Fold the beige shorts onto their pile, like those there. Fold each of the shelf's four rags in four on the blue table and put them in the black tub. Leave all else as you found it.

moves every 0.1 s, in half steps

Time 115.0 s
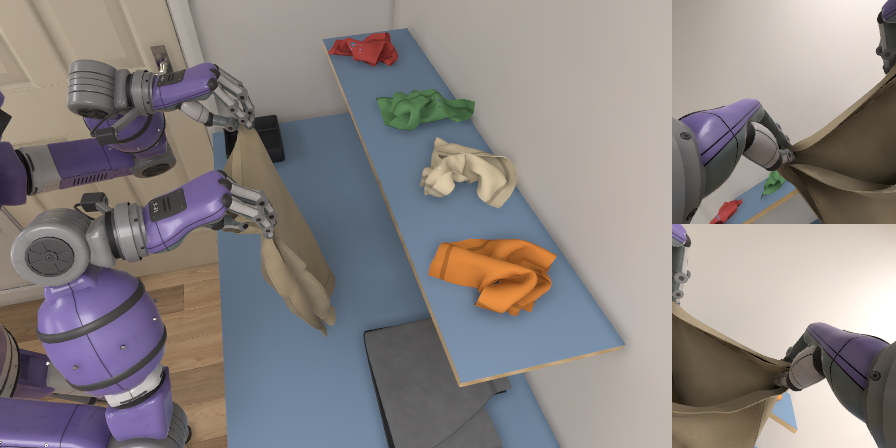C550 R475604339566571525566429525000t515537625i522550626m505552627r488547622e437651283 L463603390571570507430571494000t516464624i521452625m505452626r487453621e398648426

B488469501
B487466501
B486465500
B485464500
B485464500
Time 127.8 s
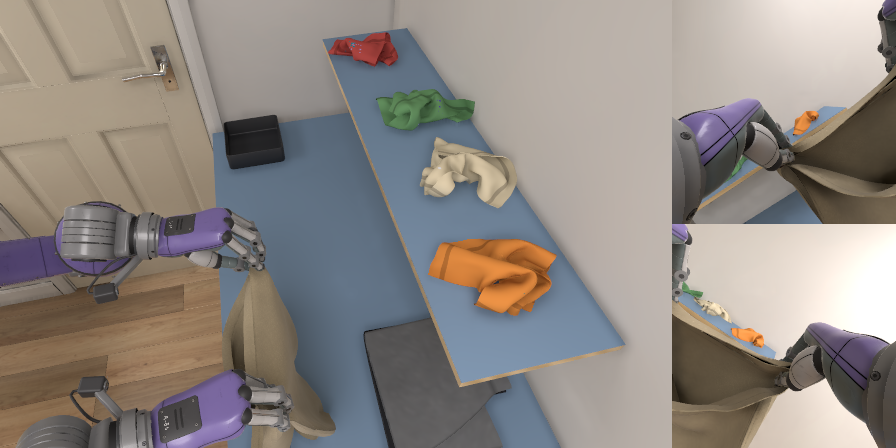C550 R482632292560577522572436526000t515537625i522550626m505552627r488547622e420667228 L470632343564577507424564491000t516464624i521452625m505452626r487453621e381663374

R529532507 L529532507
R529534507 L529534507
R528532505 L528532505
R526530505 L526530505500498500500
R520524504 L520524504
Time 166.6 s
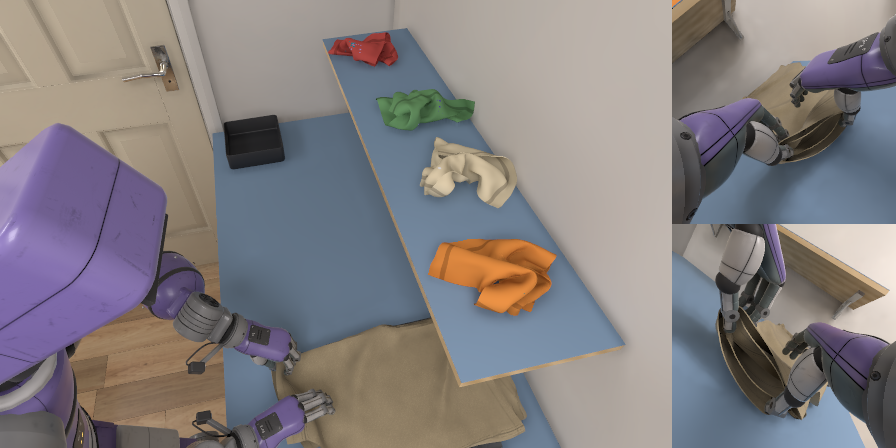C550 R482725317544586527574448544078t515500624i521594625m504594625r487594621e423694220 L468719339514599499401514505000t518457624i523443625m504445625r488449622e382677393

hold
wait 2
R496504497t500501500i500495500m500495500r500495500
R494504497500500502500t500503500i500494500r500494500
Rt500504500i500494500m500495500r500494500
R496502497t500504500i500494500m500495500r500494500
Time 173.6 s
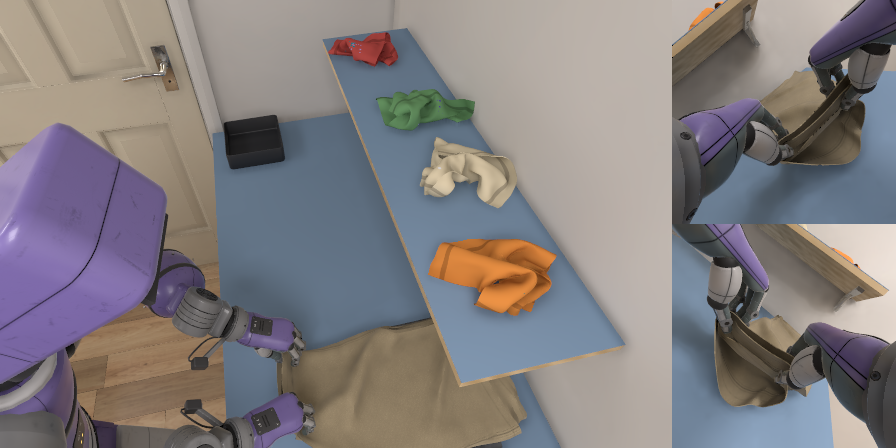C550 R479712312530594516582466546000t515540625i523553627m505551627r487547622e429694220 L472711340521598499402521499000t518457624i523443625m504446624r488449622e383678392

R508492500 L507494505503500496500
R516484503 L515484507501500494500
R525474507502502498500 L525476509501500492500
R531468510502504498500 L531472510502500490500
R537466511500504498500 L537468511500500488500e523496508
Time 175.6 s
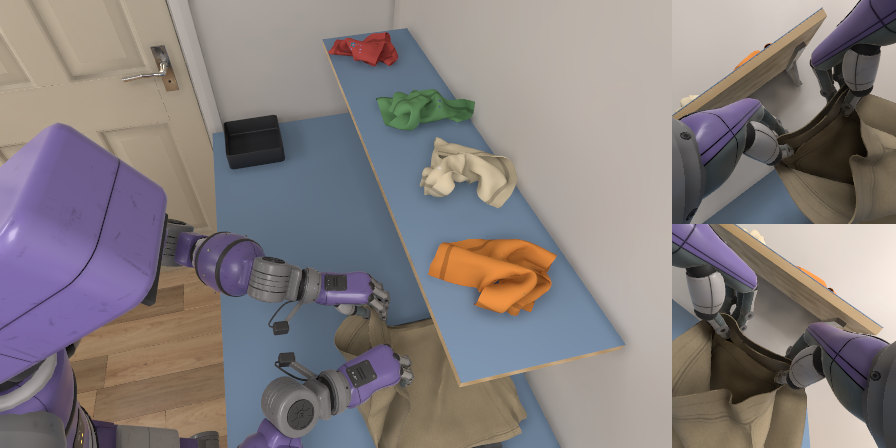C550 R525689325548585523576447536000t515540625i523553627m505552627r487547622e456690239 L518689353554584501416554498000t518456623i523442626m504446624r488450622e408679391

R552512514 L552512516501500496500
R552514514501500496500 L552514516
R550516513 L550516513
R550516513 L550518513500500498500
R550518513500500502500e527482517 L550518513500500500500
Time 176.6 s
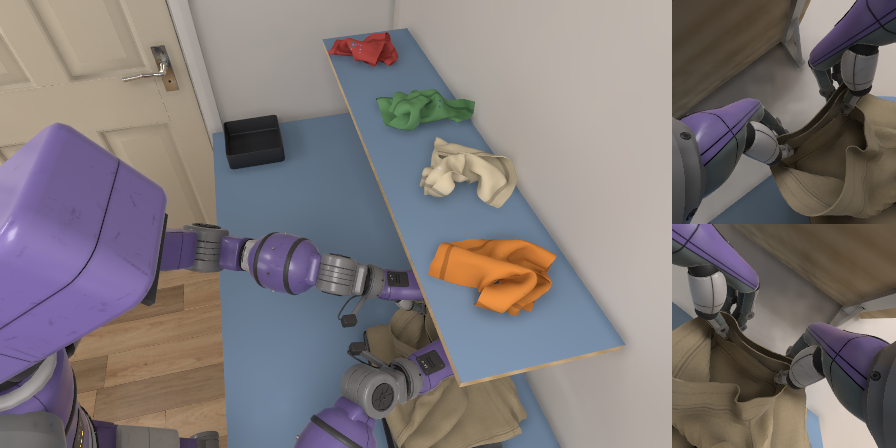C550 R552700333544587521579451537000t515540625i522553627m505552627r487547622e469681251 L546700361549587501413549498000t518456624i523442626m504446624r488450622e429676385

R544530512496500509500 L544532512500500510500
R544530512494498509500 L544530512500500510500
R544534512493498513500 L545532510499500514500
R544534512493500517500 L543534512499500518500
R541532512493500517500 L541532510499500518500
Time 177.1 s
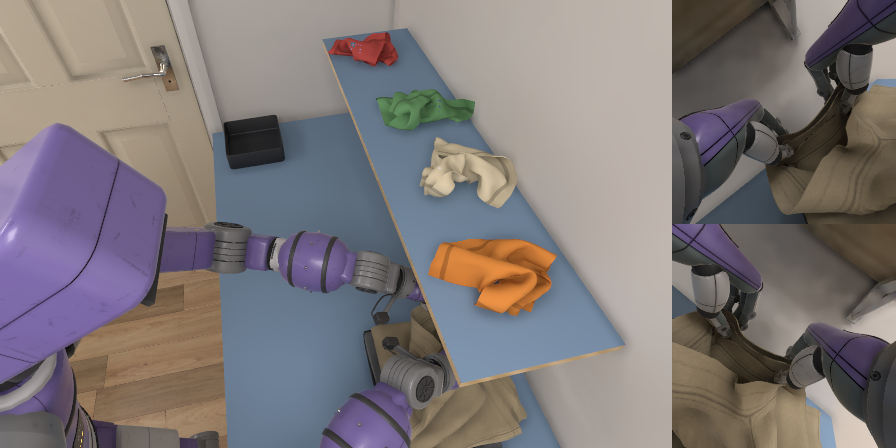C550 R564710337532593516584464540000t515540625i522553626m505551627r487547622e477672262 L557709364536593500407536498000t518457624i523442626m504446624r488450622e443670380

R535530511493500515500 L537530509501500516500
R527526507494500511500 L529524507502500513500
R519516506497500507500 L519516506500500510500
R510508502497502504500 L509510504
R504502499
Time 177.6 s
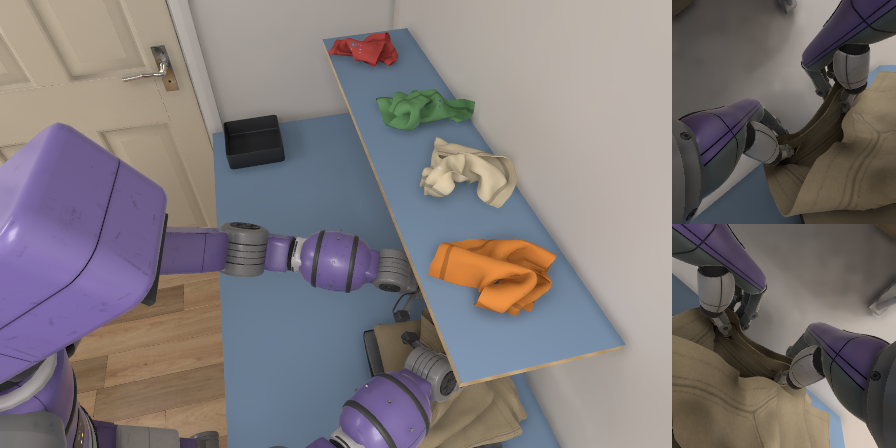C550 R569715338525596512587473541000t515540625i522553626m505551627r487547622e481661273 L563715365528596500404528498000t518457624i523443626m504446624r488450622e453664374

R502500498500500500500 L500500500
hold
hold
hold
R502504502498500502500e505486505 L502504502500500502500
R501508504497500504500e507476516 L502508502499500504500
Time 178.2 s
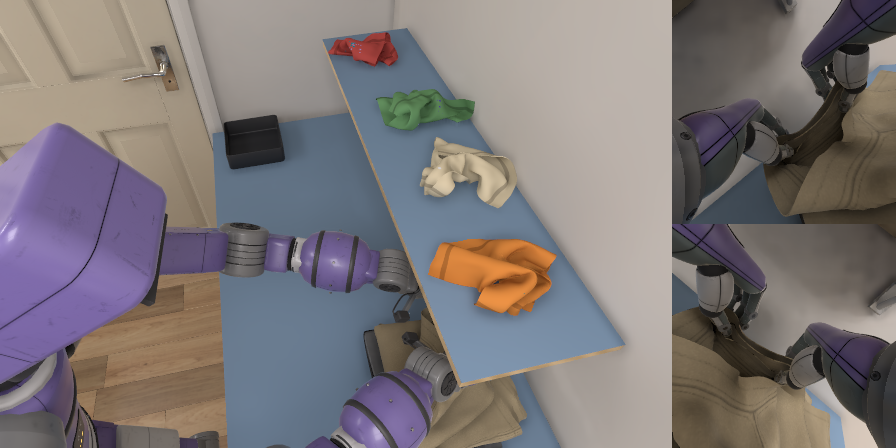C550 R570715338524596511587473542000t515540625i522553626m505551627r487547622e482660274 L563715365527596500404527498000t518457624i523443626m504446624r488450622e453664374

R503510505499502504500e503474525 L504508503501500504500
R503508505499502504500e501476529 L504508503501502504500
R502504502e501484518
Re501494506 L500502500
hold
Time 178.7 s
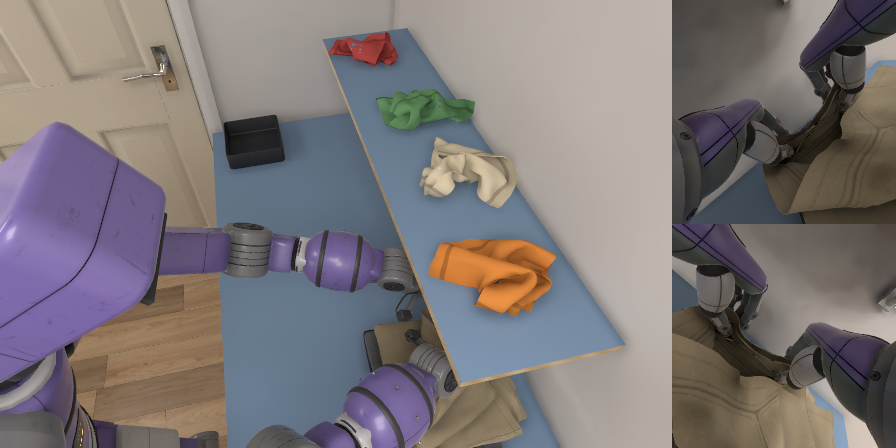C550 R570717339522597510588476541000t515540625i522553626m505551627r487547622e482655278 L563716366525597500403525499000t518457624i523443626m504446624r488450622e455662372

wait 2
Rt505539478i496474487m500486492r500501500
Rt503523489i498489495m499497496r499508501
Rt501497498i499506499m499511499r500514501
Rt500484500i499515499m500517499r500516500
Rt500481500i498517499m501516499r501517500
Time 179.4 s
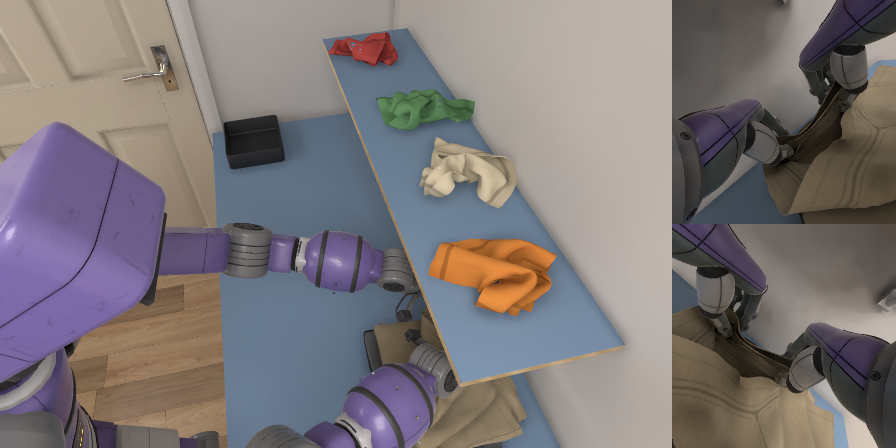C550 R570717339522597510588476541007t515537623i522559626m504561625r487560622e482655278 L563716366525597500403525499000t518457624i523443626m504446624r488450622e455662372

Ri499513499m500510500r500509499
Rt500495500i500504500m500503500r500505499
Ri500499500
Rr500501500
Ri500499500
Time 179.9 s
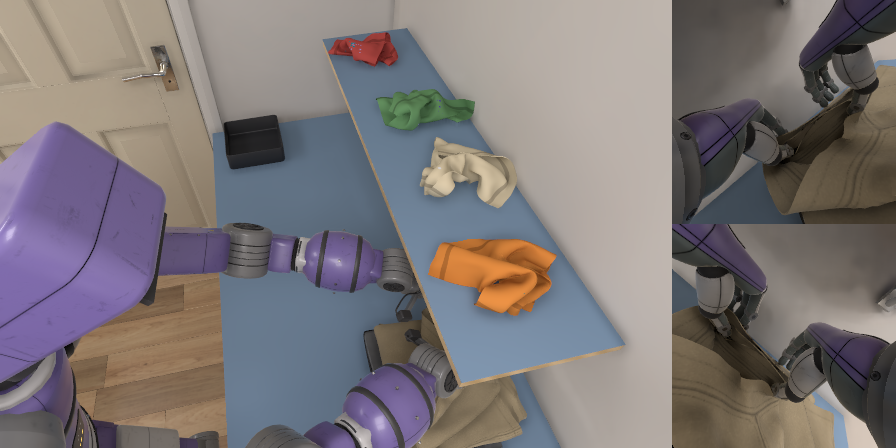C550 R570717339522597510588476541030t515524624i521569625m504570625r487570621e482655278 L563716366525597500403525499000t518457624i523443626m504446624r488450622e455662372

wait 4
R503500496
R505500493500502500500
R508498489500506500500
R508498489500506498500
R511498486500508498500e507504485
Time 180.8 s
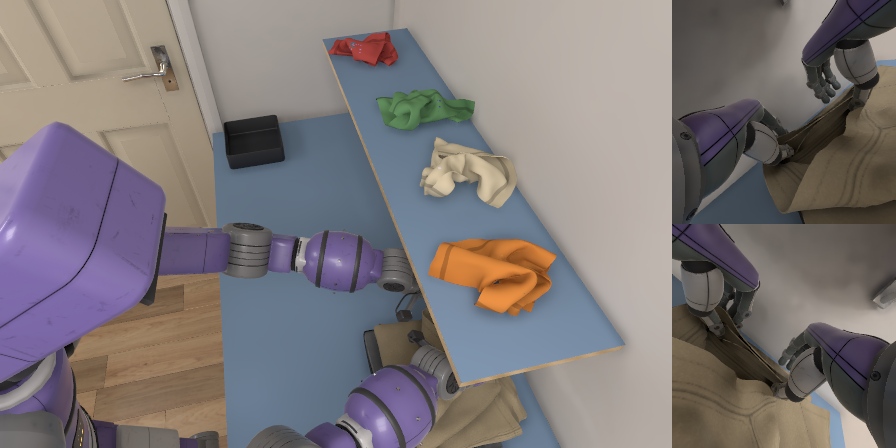C550 R572716337523597510589475538030t515524624i521569625m504570625r487570621e483654278 L563716366525597500403525499000t518457624i523443626m504446624r488450622e455662372

R509500483500508498500e509502483
R512500480500508498500t499500500
R510500481500508498500
R508502481500508498500
R509500483500506498500t498500500
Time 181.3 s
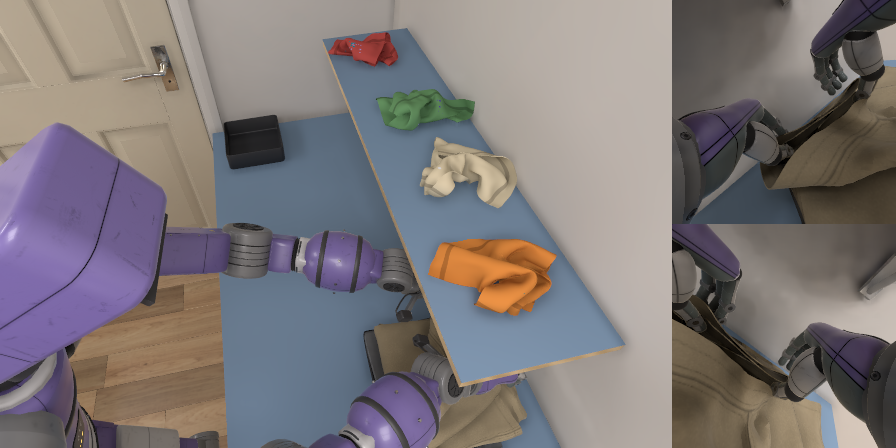C550 R574716332525596509591473531030t517524624i521569625m504570625r487570621e484655274 L563716366525597500403525499000t518457624i523443626m504446624r488450622e455663373

R509500485500506500500t497500500e505494493
R506500491500504500500e505494493
Rt497500500e503498496
R500500498
Rt496500500
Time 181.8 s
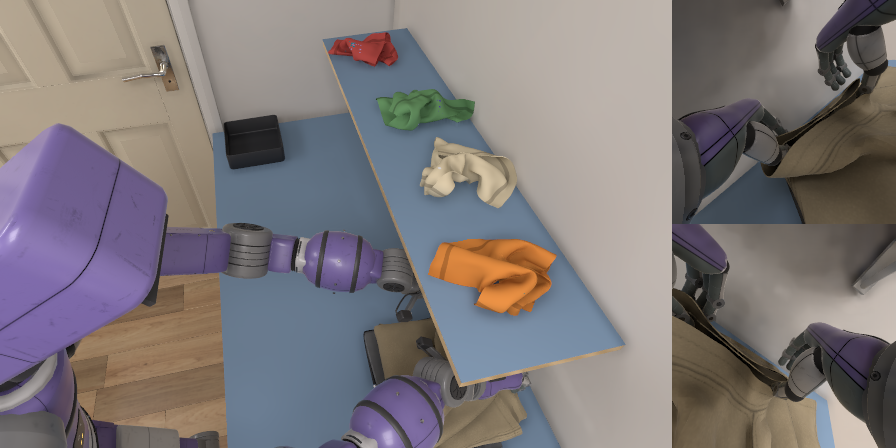C550 R575716330526596508592473528030t516524624i521569625m504570625r487570621e485655273 L563716366525597500403525499000t518457624i523443626m504446624r488450622e455663373

hold
hold
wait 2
R499500504 L502500500t502469482i496520490m500508496r499498500
R499500508 L504500499t499488494i497508496m500499499r499491500
R496498509t497500500 L505500497t496509500i496496499m500490501r500486501
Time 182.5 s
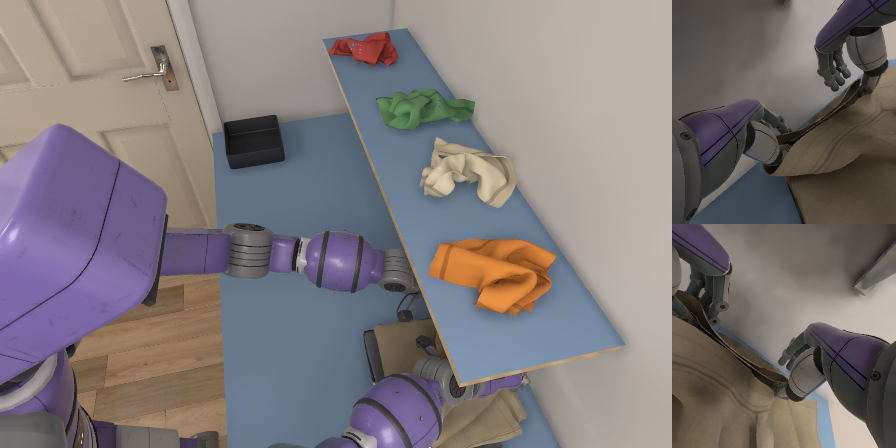C550 R575716331526596508592473528030t514525624i521569625m504570625r487570621e485654274 L564717365524597500403524499000t518456623i526442625m504445624r487445622e455662372

R496498509 L505500497t495516501i493491500m500487501r501490500
R499500506 Lt497519501i497490500m500489501r500491499
Rt500499500 Lt498516501m500495501r500495499
Rt502500500 Lt499508500i499498500m500499500
Rt503500500 Lt500501500
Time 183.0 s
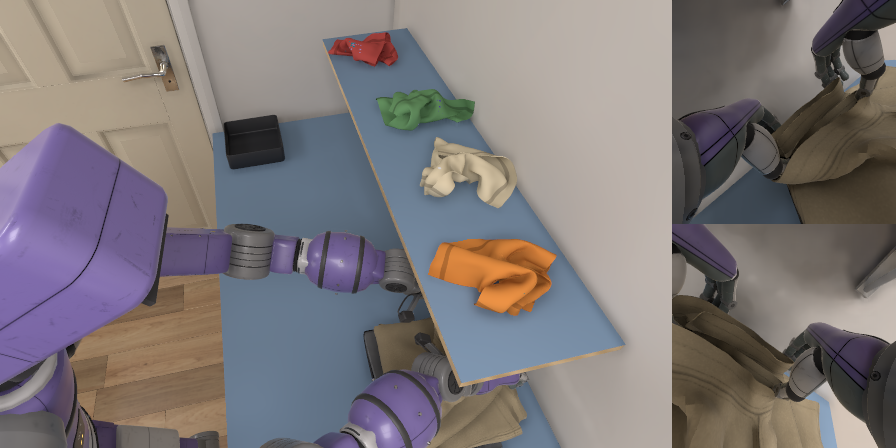C550 R575716332526596508592473528030t513524624i521569625m504570625r487570621e485654276 L564716365525597500403525499029t514477624i521433625m504433625r488433621e456662372

Lt501496500i500499500r500502500
Lt501489498i500502499m500502499r500504500
Lt502482496i500507498m500504499
Lt502480494i500510497m500506498
Lt501487496i500507499m500504499
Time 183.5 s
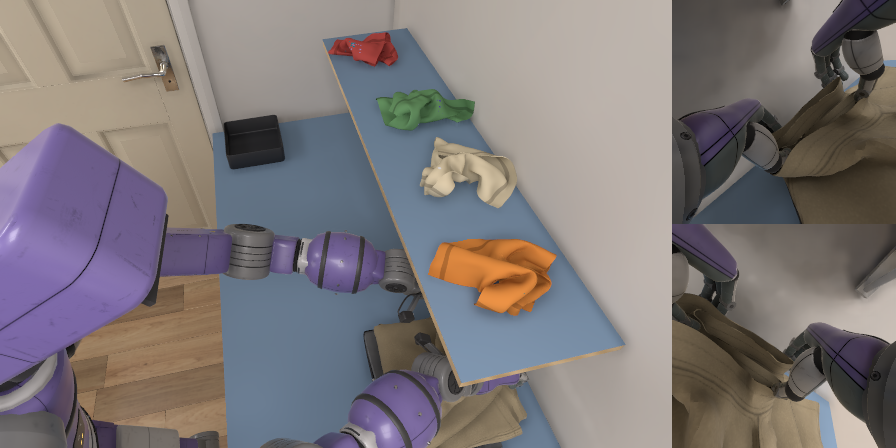C550 R575716332526596508592473528030t515525624i521569625m504570625r487570621e485654276 L564717365524597500403524499003t516457620i521440623m504438624r488437621e456662372

Lt500497500i500502500r500502500
Lt500503502i500500501m500500501
Lt500505502i500499501r500503500
Lt499506502r500503500
Lt499505502i500499501
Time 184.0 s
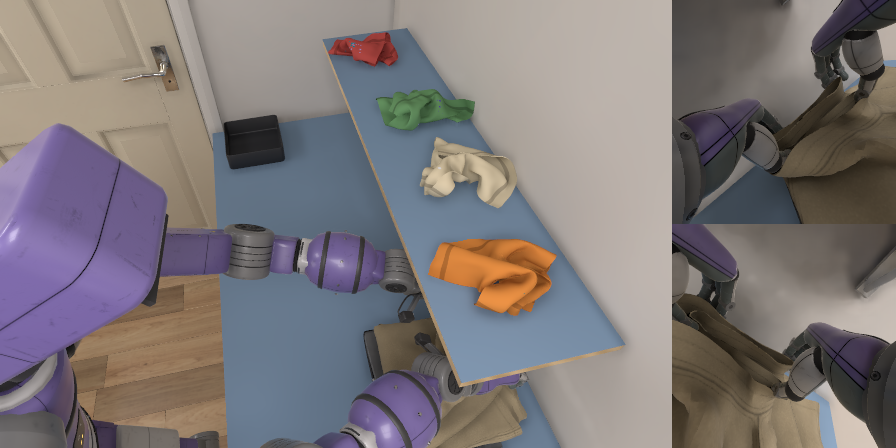C550 R575716332526596508592473528030t515525624i521569625m504570625r487570621e485654276 L564716365525597500403525499009t516462622i521438625m504438624r488441621e456662372

Lt499504501
Lt500503501i500499500r500501500
hold
Re503496496 Lm500500501
R498494502500500498500 L502496498t500501501
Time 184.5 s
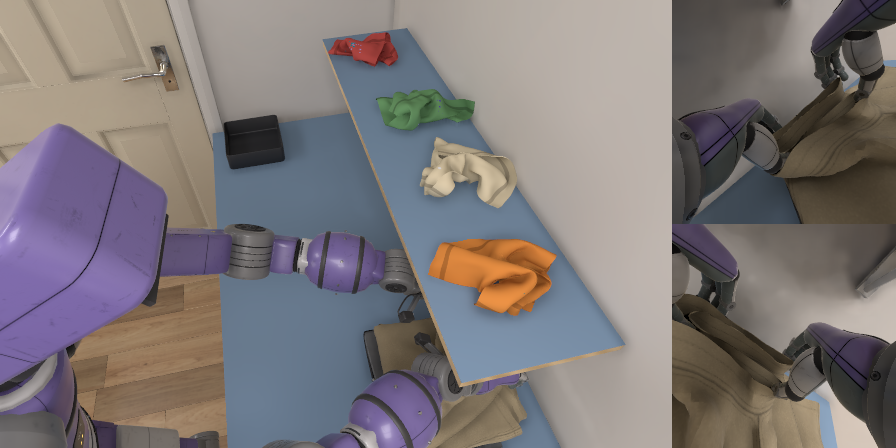C550 R575716332526596508592473528030t515525624i521569625m504570625r487570621e485654276 L564716365524597500403524499013t515466624i521437625m504438625r488442621e456662372

R498490502501498496500 L504490499501500496500e499494506
R495486503503496496500e509500473 L505484497499500494500t500501500
R493482503503496494500e512498468 L505480497500500492500m500501500r500501500
R491480502501496492500e511504461 L503478496500500490500
R492478499501496492500 L500476498500500490500
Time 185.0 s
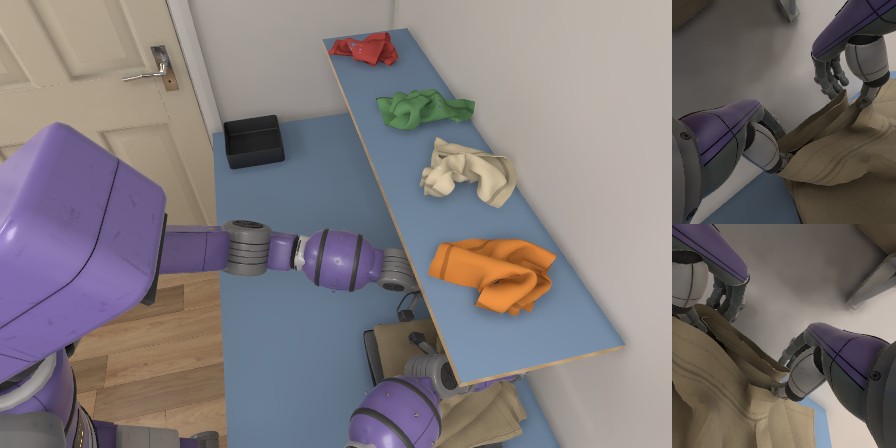C550 R573711333531594510589467531030t515525624i521569625m504570625r487570621e487654267 L566711364531595500405531499014t515467624i521437625m504439625r488443621e455662374

R492478499503496493500 L498476500500500490500
R492474499504498491500 L496474499500500488500
R491478496504498491500 L492476499500500490500
R491476496504498491500 L492476499500500490500t500504501i500498501m500496500r500492500
R491478496503498493500 L492478499500500490500t500506501i500497501m500495500r500490500
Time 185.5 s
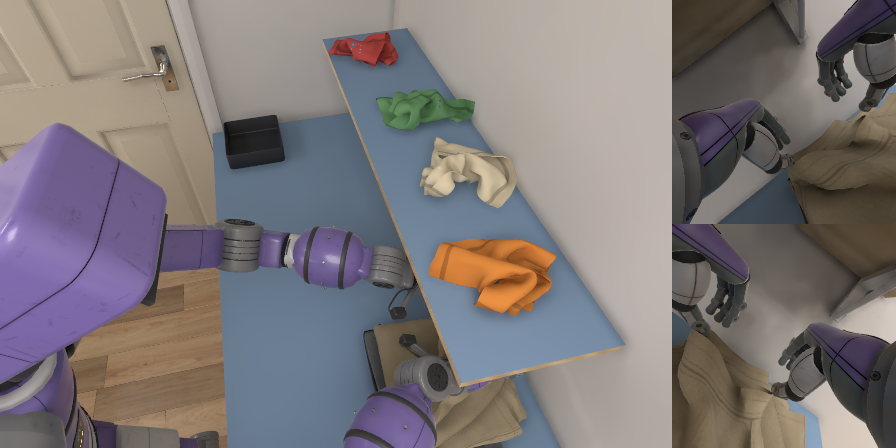C550 R571704332539591514585458531030t515525624i521569625m504570625r487570621e489656258 L565704364541591500409541499017t515469624i521436625m504437625r488439621e450665377

R491482496503498493500 L491480496500500490500m500495500
R493486497503498494500 L492486499500500492500
R494490499503498496500 L494490499
R498494500 L496494499500500498500
hold
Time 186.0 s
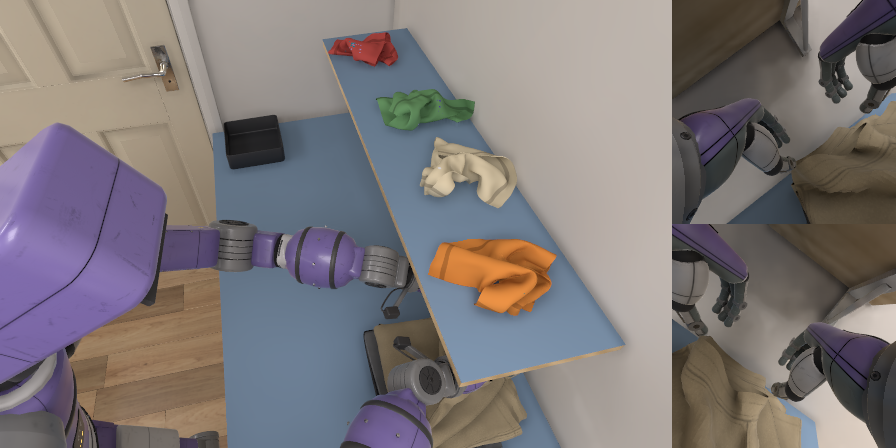C550 R570701332542589517583455532030t515525624i521569625m504570625r487570621e488658253 L563701364546589500411546499024t515473625i521434626m504433625r488433621e446668379

hold
hold
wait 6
R499502506498500502500 L502502500500500502500
R498504512497498504500 L502506500499500504500
R499508516497498506500 L504508501501502506500
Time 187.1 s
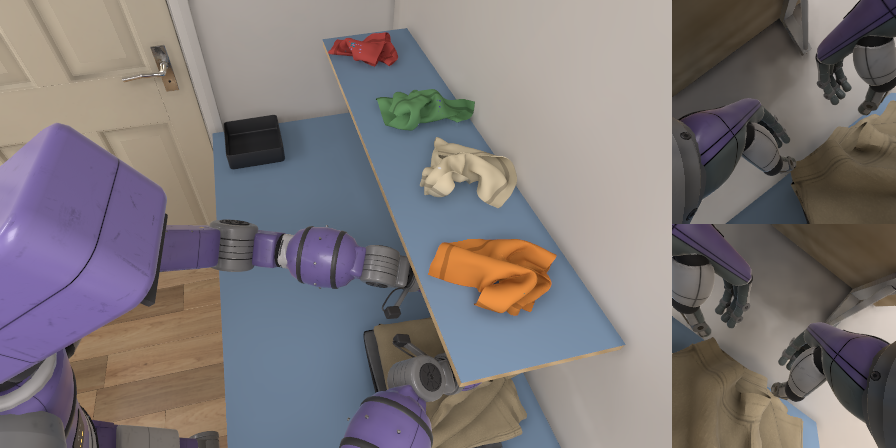C550 R570702333541590516584456533030t515525624i521569625m504570625r487570621e489657255 L563701364544590500410544499024t515473625i521434626m504433625r488433621e447667379

R500510520499496506500 L506512501501504506500
R498512524499496508500 L506514501500504508500
R498516522496496509500 L506516501500504510500
R498518522494496509500 L506518501500506510500
R499520518494496509500 L504520503500506510500
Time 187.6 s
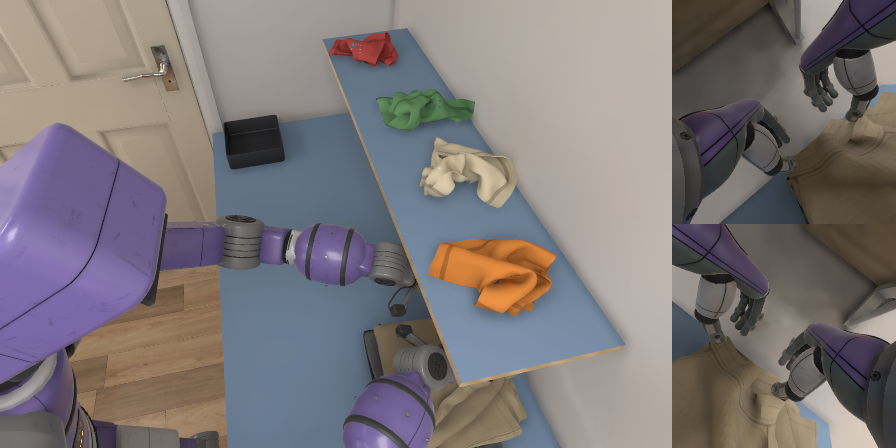C550 R569706339533593514586464537030t515525624i521569625m504570625r487570621e488655263 L565706364537593499407537503024t515473625i521434626m504433625r488433621e451663378

R500524512496496509500 L504524503500504510500
R501526506499496508500 L502526500500502508500
R500528502 L502528498
R500530500 L500530500500502502500
R500530500 L500528500
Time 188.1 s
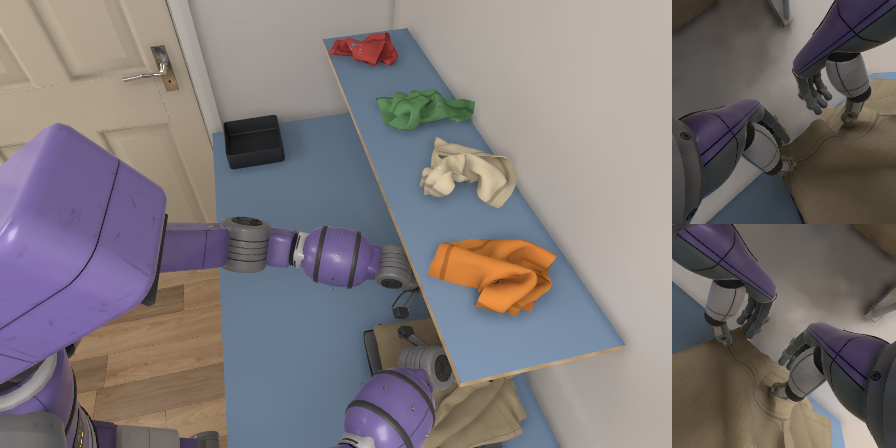C550 R569713340528595514586469540030t515525624i521569625m504570625r487570621e486655270 L565713364531595498405531505024t515473625i521434626m504433625r488433621e454662375

R500524502 L500522500500500500500
R500520500 L500520500
R500514500 L500514500
L500508500
hold
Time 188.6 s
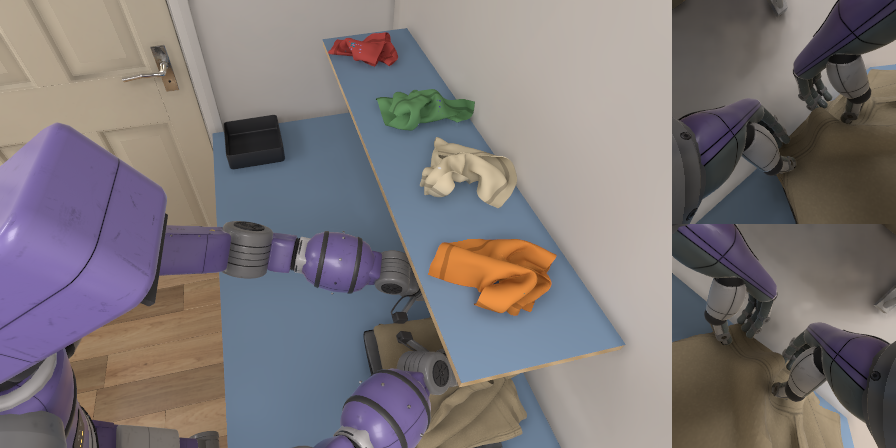C550 R569718341528595514586469540030t515525624i521569625m504570625r487570621e484656274 L565718364531595498405531505024t515473625i521434626m504433625r488433621e455662373

R500500500
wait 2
R503500496 Lt500500499
R506500491t500499500
R509500485
R512500482
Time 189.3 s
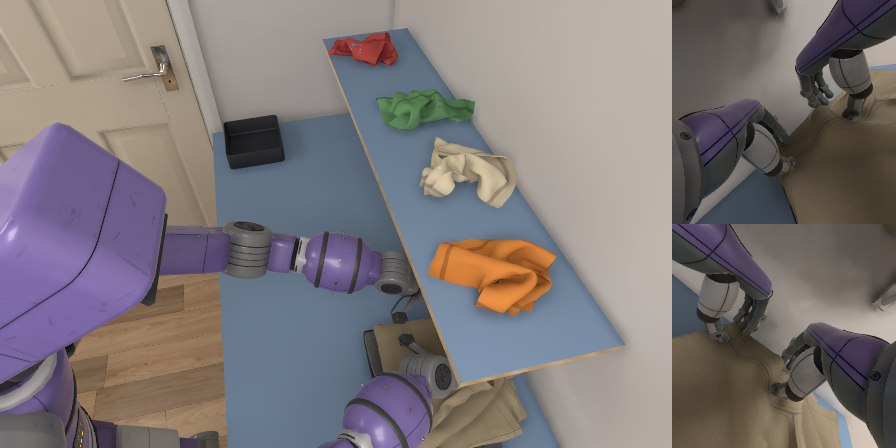C550 R570718339528595514586469540030t515524624i521569625m504570625r487570621e485656273 L565718364531595498405531505024t515473624i521434626m504433625r488433621e455662373

R514500480
R514500480
R514500478
R514500478 Lt500500501
R514502478
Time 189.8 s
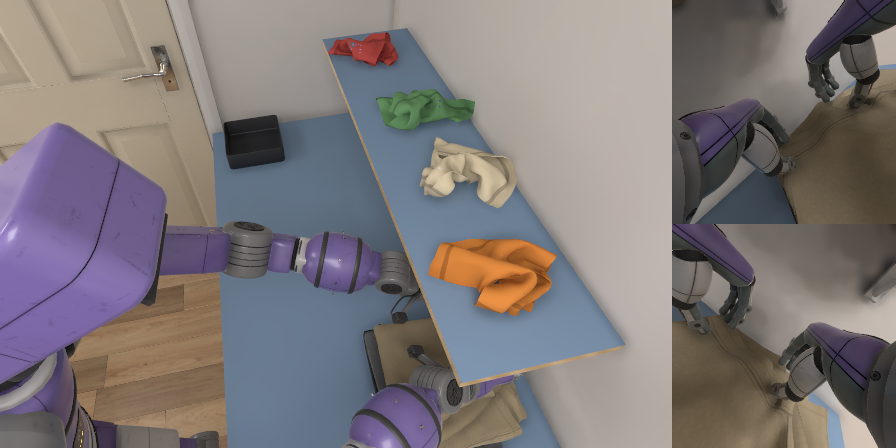C550 R573718333528595514586469540030t515524624i521569625m504570625r487570621e486655270 L565718364531595498405531505024t515473624i521434626m504433625r488433621e455662373

R514502478
R516500481
R516500479t499500500
R514502480
R512502478
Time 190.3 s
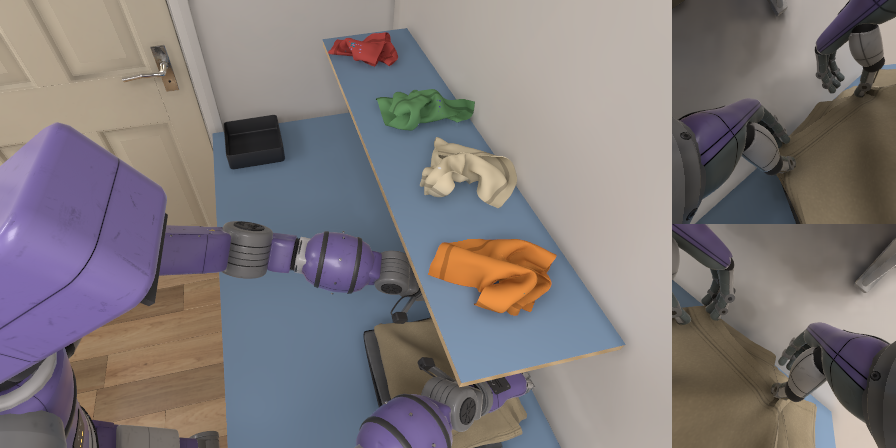C550 R578718328528595514586469540030t515524624i521569625m504570625r487570621e486654270 L565718364531595498405531505023t515472625i521434626m504433625r488433621e455662373

R510498478
R508494477
R506490479t499500500e513494466 Lt500501500
R503484484 Lt500501499
R498478489
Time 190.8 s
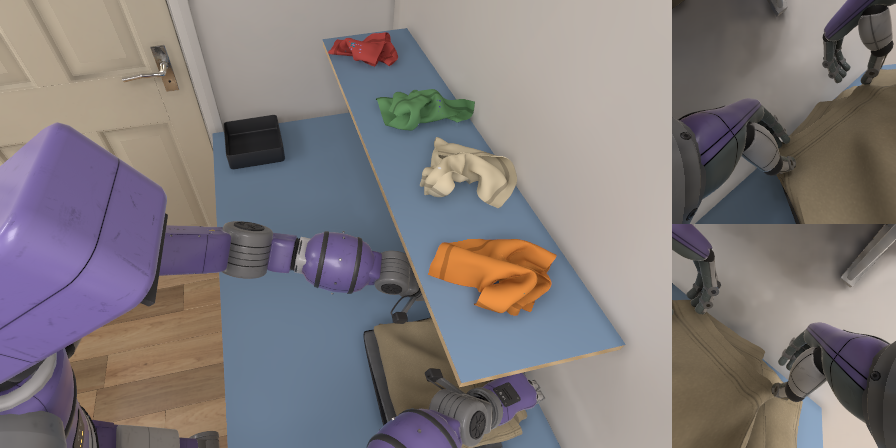C550 R580716322528595513586469540030t515524624i521569625m504570625r487570621e489653263 L565718364531595498405531505024t515473624i521434626m504433625r488433621e455662373

R493476495500500498500
R491478496501500496500
R486480497503498494500 Lt500500501
R484482499
R482484499503500496500
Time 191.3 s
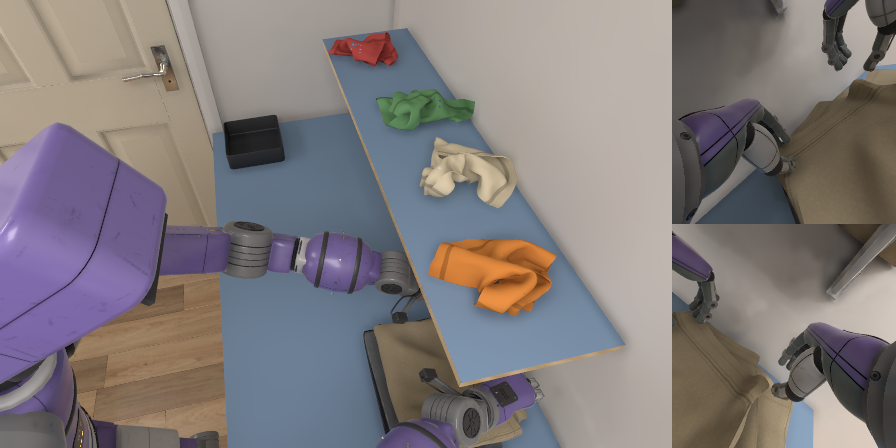C550 R577710321531594515585466540030t515524624i521569625m504570625r487570621e490654252 L565718364531595498405531505024t515473624i521434626m504433625r488433621e455662373

R481484503
R483486503501500496500
R485490503
R489496502
R496496501
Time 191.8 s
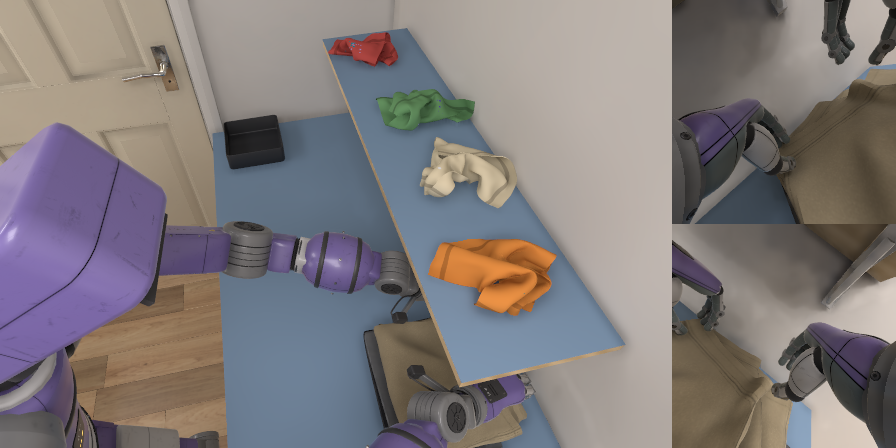C550 R572707322534593516584463539030t515524624i521569625m504570625r487570621e490656247 L565718364531595498405531505024t515472625i521434626m504433625r488433621e455662373

hold
R500500500
hold
R498500500t500497500i500503500m500503500r500503500 L500496500t499503500i500498500m500498500r500498500
R494498501500500498500t500491500i500509500m500508500r500509500 L498484500501500496500t499509499i500492500m500493500r500493500
R486494501t500488500i500512500m500512500r500512500 L494468501499500494500t500514500i500487500m500487500r500488500
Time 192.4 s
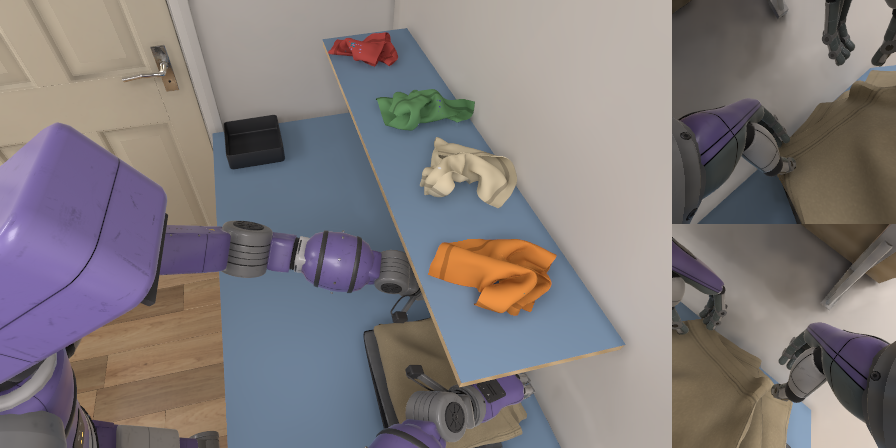C550 R572706322534593516584462539036t514521624i521573625m504573625r487573621e489657246 L565716364532595498405532505029t515475624i521431626m504431625r488430621e454663374

R467490500502502498500 L482456501500500492500t500513500i500487500m500487500r500487500e468506541
R450486497503502496500e491512460 L465450502500502490500
R438490493500504498500e490514457 L442460503500502492500
R436490492500504498500e487516463 L424474504499502494500
R435494490500504500500e484518465 L414484504499504496500
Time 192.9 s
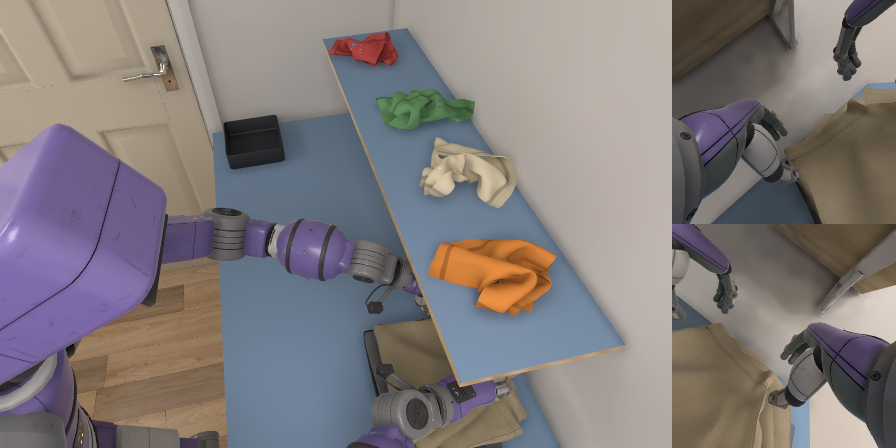C550 R558703321537592516584460536055t514512624i521582625m504582625r487582621e486660236 L553705365539592498408539506055t515488624i521419626m504418625r488418621e439667387

R437492490500504500500e485514469 L414486502
R435492488500504500500e485512471 L416488501498504500500
R433492488e485512471 L416486501500504502500
R431490487500502502500e487510473 L414484500500504502500
R428488484499502504500e486510475 L413484500499504504500
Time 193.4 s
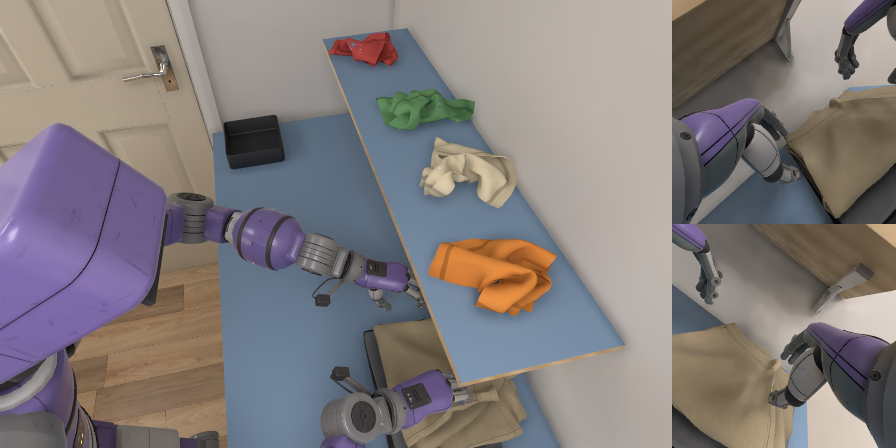C550 R540701317537592515585460534055t514512624i521582625m504582625r487582621e482664228 L529701365540591496409541509055t515488624i521419626m504418625r488418621e419668399

R430484485497502504500e488506477 L414482500499504504500
R432488485497502504500e489506484 L417486499499504504500
R434488486e489508484 L421486497499504504500
R437488486498502502500e490508488 L429488497499504504500
R451490489e493506493 L443490500500504502500
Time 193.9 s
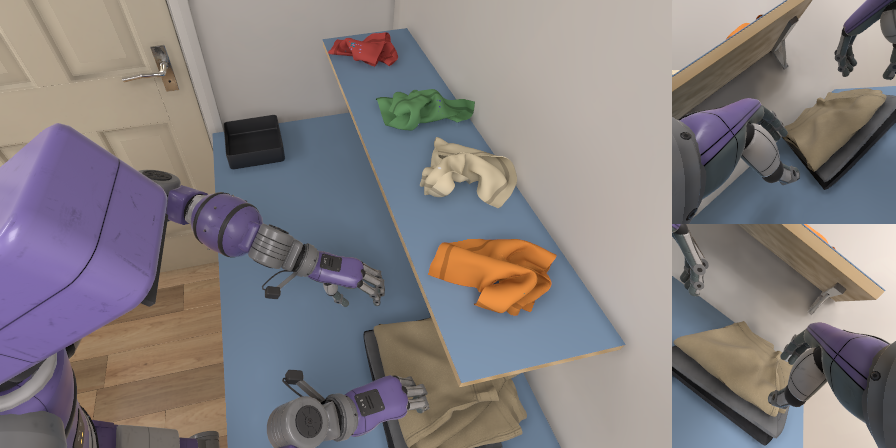C550 R521697313536592514587462532055t514512624i521582625m504582625r487582621e479666222 L507696365538592495408538512055t515488624i521419626m504418625r488418621e402660408

R465492491500502502500e495504495 L457494500
R480496496 L478498498
L494500499
hold
hold
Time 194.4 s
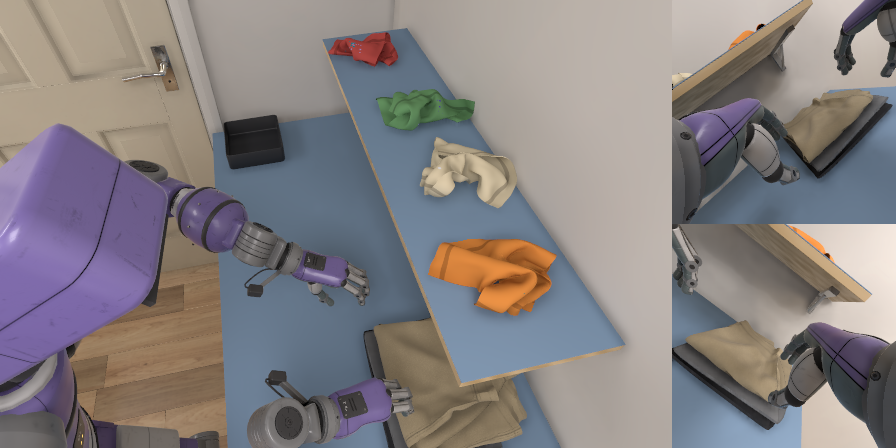C550 R516695312535593513587462532055t514512624i521582625m504582625r487582621e478667222 L501695364538592494408538513055t515488624i521419626m504418625r488418621e397656410

R502482502 L501484504
R501462506 L503468507
R500444510 L503450507
R502432513e525474521 L502438509
R505418515e532466526 L504426511
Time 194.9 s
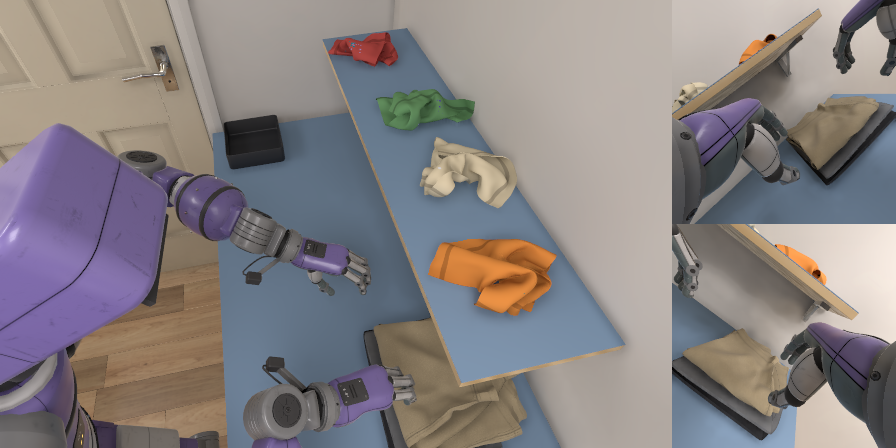C550 R517684314535593513587462531055t514512624i521582625m504582625r487582621e482663225 L502685366538592494408538513055t515488624i521419626m504418625r488418621e398651412

R505412517e533462533 L506420511
R507412518e532462536 L504420511
R508408520e533458541 L504418511
R510412522e530456544 L504420511
R512414523500502502500e528454548 L504418511
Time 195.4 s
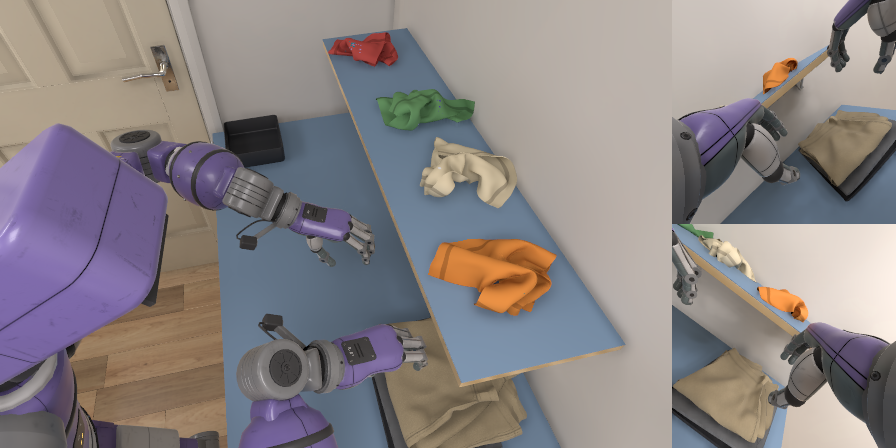C550 R519660319535593513587463532055t514512624i521582625m504582625r487582621e491652235 L503663369538593494408538513055t515488624i521419626m504418625r488418621e401641416

R514412523498504502500e525448549 L504418511
R518414526498504502500e523446551 L504418511
R519414528500504502500e519444550 L502418511
R521418528e516444548 L502422511
R522422526500502500500 L502426509
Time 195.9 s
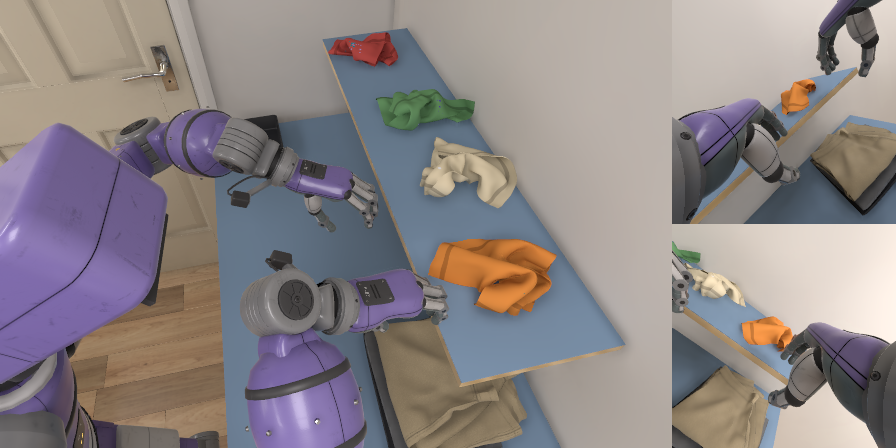C550 R523636326533594511589465529055t514512624i521582625m504582625r487582621e496637248 L504641372538593494408538513055t515488624i521419626m504418625r488418621e406636417

R522428524500504502500 L503430507
R518444522e505444525 L503444507
R515460517e504448509 L501460504
R509478508e502470500 L500480502
L500494500
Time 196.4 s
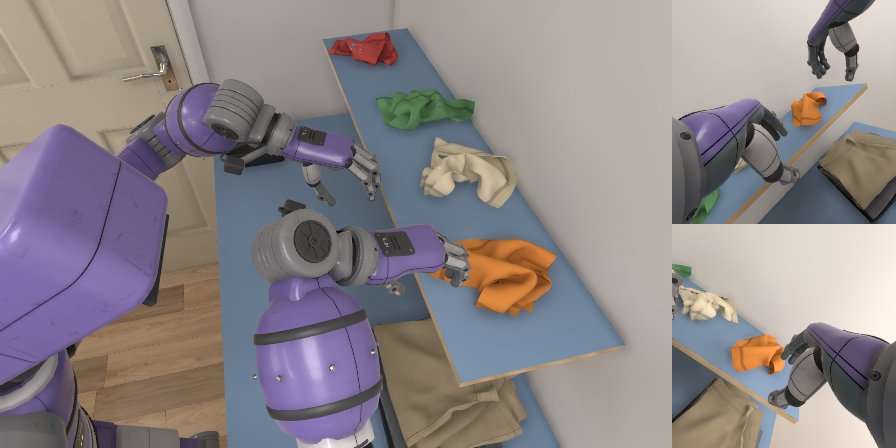C550 R528623331532594510590466528055t514512624i521582625m504582625r487582621e498625254 L504628373538593494408538513055t515488624i521419626m504418625r488418621e412633416

R500500500
hold
R500500498 L502500498t500496500i500503500m500503500r500503500
R502500490500498500500 L510500492502498502500t501495500i500502500m500501500r500505500
R506500481500494502500 L519500483501498504500t501482498i500509499m500505499
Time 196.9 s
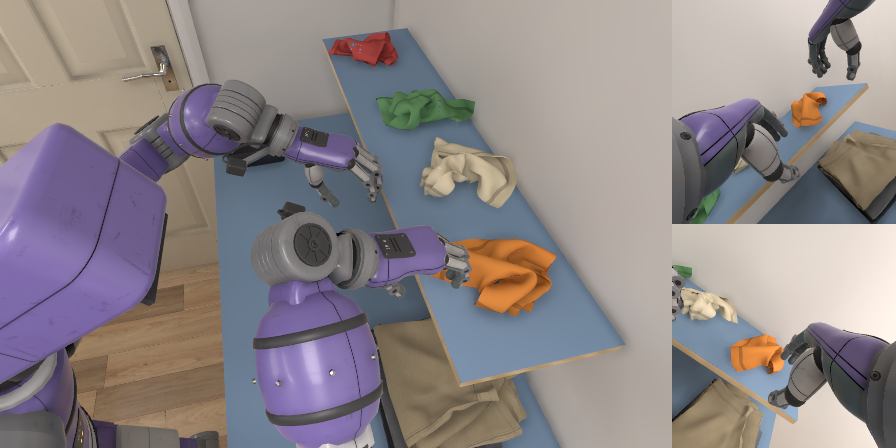C550 R528623330532594511589466529055t514512624i521582625m504582625r487582621e498625253 L506628372537593495408537512049t515484624i521421626m504420625r488421621e414633416

R512500470500490502500 L531500473500496508500t500499500i500501500m500501500
R515500462500488502500 L541502467500494508500t501487498i500509499m500506499
R516502458500486502500 L548502460500492510500t500506500i500498500m500501500
R516502458500484502500 L550504461502492511500t500505500
R516500458500482502500 L552504461502492511500
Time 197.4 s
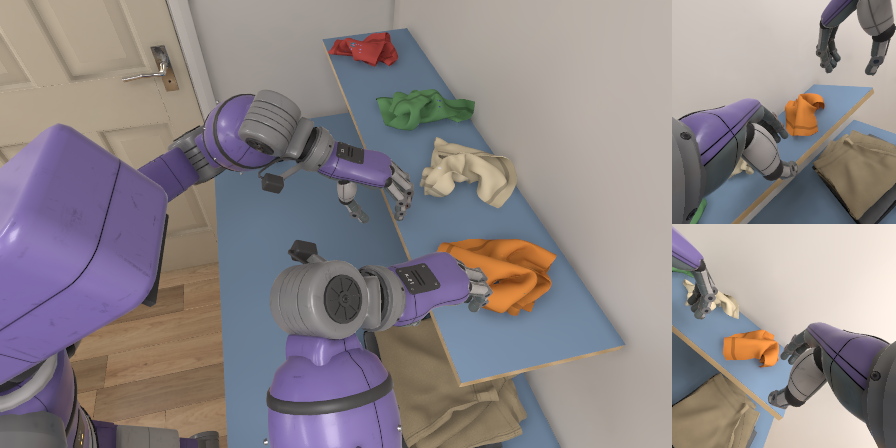C550 R532623319529595514585468541055t514512624i521582625m504582625r487582621e498628242 L517629363528596498404528507042t515481624i521424625m504423625r488422621e434634408

R516502460498482502500 L554506461502492511500
R517502463498484502500 L556508464502492511500
R519502465499484504500 L553510465500492510500
R520504469499484504500 L555516468500494510500
R519504475497484504500 L552520471500494508500
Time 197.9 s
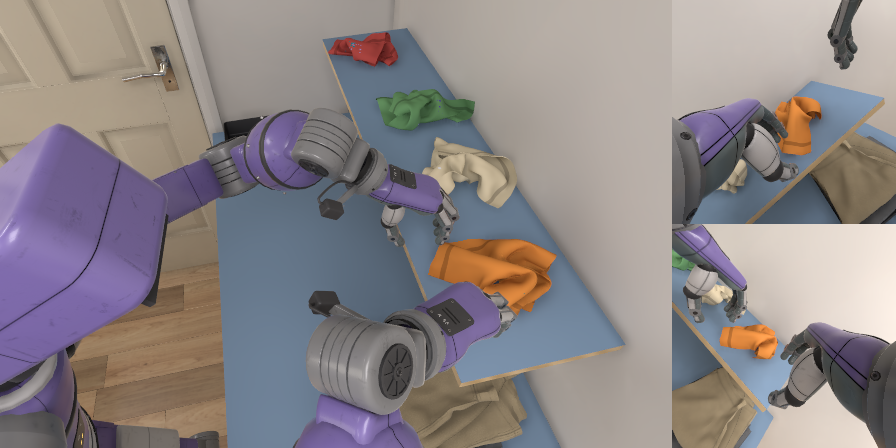C550 R536624310524596517579470554055t514512624i521582625m504582625r487582621e496631230 L532632353517599500401517500045t515483624i521423625m504423625r488422621e452631396

R520506479497486504500e494498477 L550528473500494508500
R522508482497486504500 L548534474500494510500
R519508483497486504500 L538540481500494510500
R512508488497486504500 L522544490500494508500
R505504495500490502500 L511540498499498506500
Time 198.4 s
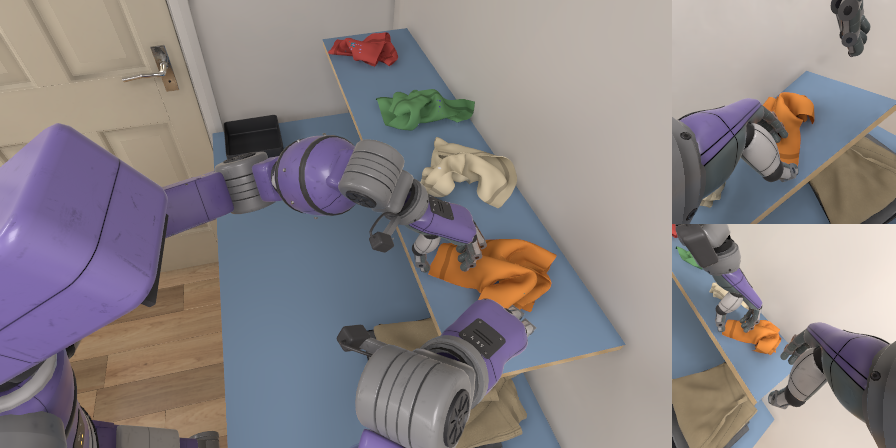C550 R541626306519597517571475565055t514512624i521582625m504582625r487582621e495631226 L541642348508600501400508495045t515483624i521423625m504423625r488422621e460632386

L502532498
R500500498 L500518500500500500500
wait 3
L500504500
L500506500t500500501
hold
hold
